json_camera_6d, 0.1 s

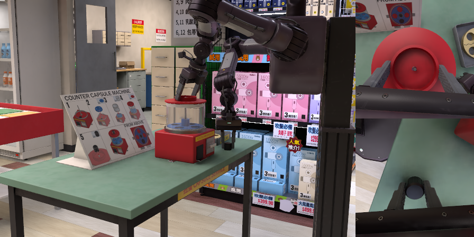R 223 120 1761, 0 99 16, -100 0 1, 33. L 33 -91 1609, -32 84 43, 68 -12 73, 88. Base. Camera 420, 1 -99 -16
{"right": {"position": [0.223, 0.120, 1.761], "rotation": [-0.007, 0.164, -0.987, -1.000, -0.003, 0.007], "gripper": 0.033}, "left": {"position": [0.033, -0.091, 1.609], "rotation": [-0.665, -0.524, 0.532, 0.676, -0.119, 0.727], "gripper": 0.088}, "base": [0.000, 0.000, 0.000]}

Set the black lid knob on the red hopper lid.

{"right": {"position": [0.223, 0.121, 1.762], "rotation": [-0.007, 0.164, -0.987, -1.000, -0.003, 0.007], "gripper": 0.025}, "left": {"position": [0.033, -0.087, 1.610], "rotation": [-0.664, -0.525, 0.532, 0.676, -0.119, 0.727], "gripper": 0.106}, "base": [0.000, 0.000, 0.000]}
